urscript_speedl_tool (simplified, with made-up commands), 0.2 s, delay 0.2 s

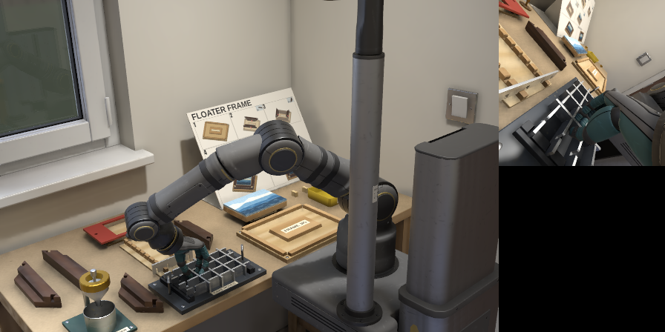R -152 710 1160, 8 100 4, 74 -9 67, 11, tips 12 28 105, 17 51 105, 4 52 106. Base. Camera 749, -1 36 93, 100 4 0

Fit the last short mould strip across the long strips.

speedl(in_tool([0.003, 0.010, -0.067, -0.01, 0.01, -0.04]), a=5)
rq_move(215)
set_thumb([0.000, 0.000, 0.000])
set_index([0.000, 0.000, 0.000])
set_middle([0.000, 0.000, 0.000])
set_base([0.000, 0.000, 0.00])
